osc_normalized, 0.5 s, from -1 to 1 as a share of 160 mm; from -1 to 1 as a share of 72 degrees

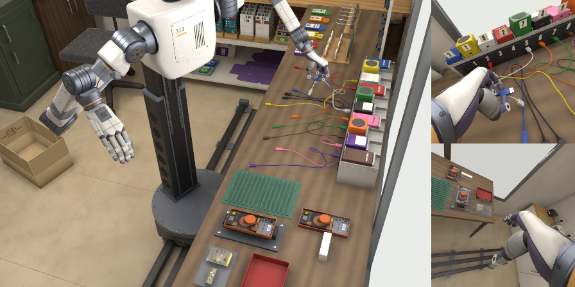R 359 -479 372, 0 0 -100, 100 0 0, 96, tips 15 -12 123, 21 106 124, 4 106 125, -13 107 122, -28 104 102. L 304 554 64, 17 -28 -94, -86 -51 0, 5, tips 18 -32 107, 18 -59 108, 7 -45 63, -10 -43 56, -22 -42 51. Base. Camera 1319 -883 1237, -58 47 -66, 67 74 -6

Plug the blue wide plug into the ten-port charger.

[0.000, 0.000, 0.000, 0.000, 0.000, 0.000, -1.00, 0.000, 0.000, 0.000, 0.000, 0.000, 0.000, 0.000, 0.000, 0.000, 0.000, 0.000, 0.000, 0.000, 0.000, 0.000, 0.141, 0.014, -0.031, 0.003, -0.002, 0.316, 1.00, -0.002, 0.014, 0.006, 0.000, -0.009, 0.009, 0.000, 0.000, 0.007, 0.001, 0.007, 0.008, 0.000, 0.000, 0.000, 0.000, 0.000, 0.000]
